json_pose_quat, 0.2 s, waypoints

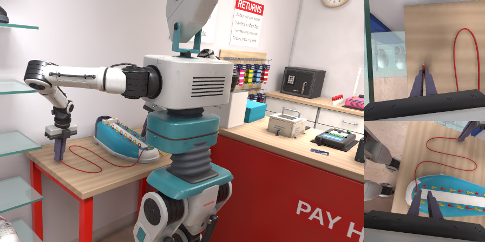R 353 -49 884, 12 28 -95, 98 10 16, 20. L 514 313 780, 17 3 -98, 20 -98 0, 7. Base. Camera -769 788 1357, 70 -67 -26, -67 -74 10
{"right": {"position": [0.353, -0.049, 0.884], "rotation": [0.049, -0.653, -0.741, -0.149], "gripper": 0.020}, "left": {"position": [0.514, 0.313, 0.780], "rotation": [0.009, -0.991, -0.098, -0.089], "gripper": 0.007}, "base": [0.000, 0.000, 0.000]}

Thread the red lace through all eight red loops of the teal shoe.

{"right": {"rotation": [0.049, -0.653, -0.741, -0.148]}, "left": {"position": [0.508, 0.304, 0.806], "rotation": [0.005, -0.994, -0.042, -0.098], "gripper": 0.000}}
